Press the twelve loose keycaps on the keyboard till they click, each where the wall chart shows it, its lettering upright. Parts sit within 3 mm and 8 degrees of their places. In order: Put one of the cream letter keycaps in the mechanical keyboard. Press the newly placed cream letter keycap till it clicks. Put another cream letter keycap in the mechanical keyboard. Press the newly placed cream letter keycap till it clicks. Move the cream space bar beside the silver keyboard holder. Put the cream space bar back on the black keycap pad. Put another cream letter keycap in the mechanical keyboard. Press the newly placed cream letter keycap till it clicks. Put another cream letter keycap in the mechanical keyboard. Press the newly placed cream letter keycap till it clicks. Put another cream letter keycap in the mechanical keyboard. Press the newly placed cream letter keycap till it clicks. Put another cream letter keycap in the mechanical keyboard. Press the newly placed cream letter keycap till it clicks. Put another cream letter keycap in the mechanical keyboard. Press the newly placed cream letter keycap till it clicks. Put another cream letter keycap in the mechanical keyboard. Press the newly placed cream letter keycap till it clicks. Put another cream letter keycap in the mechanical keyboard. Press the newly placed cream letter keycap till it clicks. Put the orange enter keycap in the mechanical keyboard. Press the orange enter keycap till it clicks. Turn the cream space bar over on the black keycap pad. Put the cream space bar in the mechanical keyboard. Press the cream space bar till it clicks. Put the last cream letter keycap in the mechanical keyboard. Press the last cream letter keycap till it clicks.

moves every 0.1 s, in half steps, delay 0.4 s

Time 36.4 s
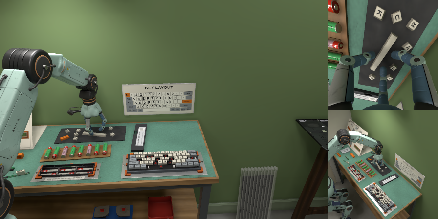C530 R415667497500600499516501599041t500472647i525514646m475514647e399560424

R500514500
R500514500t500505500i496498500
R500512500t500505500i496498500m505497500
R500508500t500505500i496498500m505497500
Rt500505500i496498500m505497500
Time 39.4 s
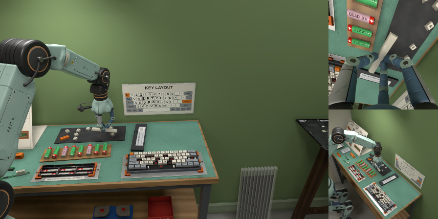C530 R435654483500600500511500599010t500479647i508505646m494505647e406549412

R602500426500490500500
R601502427499492498500t500505498m503495497
R602506426499492498500
R598510431499492498500
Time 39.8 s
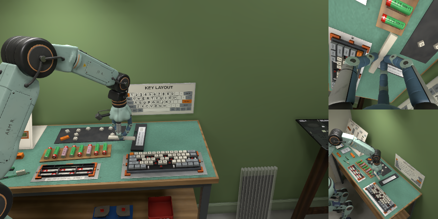C530 R457653467500600501505499600010t500479647i508505646m494505647e413547406

R592518436
R580528444499498498500
R552536463
R524536482
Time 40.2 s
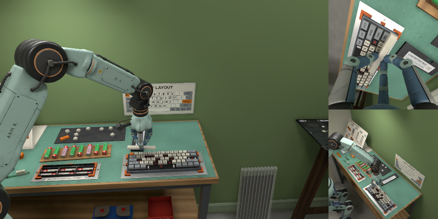C530 R480654450500600501497499600010t500479647i508505646m494505647e423548401

R506526494
R500512500
R500504500
hold
